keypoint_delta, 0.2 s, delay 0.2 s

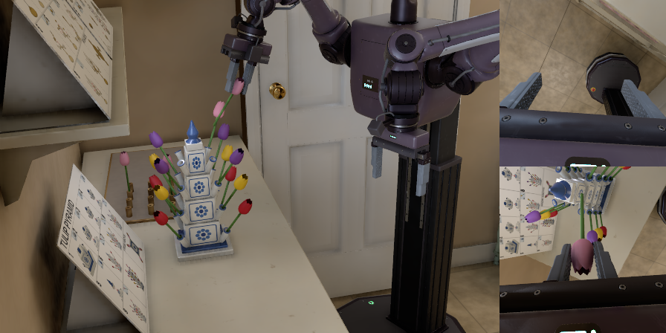R -51 403 1419, -31 95 -9, 81 31 50, 30. L 294 555 1177, 0 100 0, -60 0 80, 110. Base. Camera 852, -2 40 92, 100 5 0

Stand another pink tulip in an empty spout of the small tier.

R505530460506503504499499499 L499500501500500499500500499 B500500500
